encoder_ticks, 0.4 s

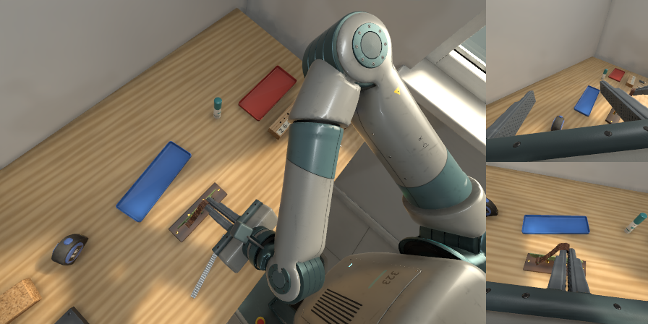R joints 112 -5 -96 133 -114 99 130, 447 106 153, 70 10 -71, 15 -99 1, 4. L joints 7 65 39 102 -64 81 -15, 519 515 291, 65 -69 -31, -63 -72 29, 128. Torso joints 580. Camera 395 148 705, 15 -30 -94, -63 -76 14
3318,1991,955,3564,749,3174,3530,4,2132,2783,2493,3211,1321,2970,1875,128,580

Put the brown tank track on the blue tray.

3375,1963,1041,3435,819,3153,3409,0,2132,2783,2491,3212,1321,2969,1875,128,580
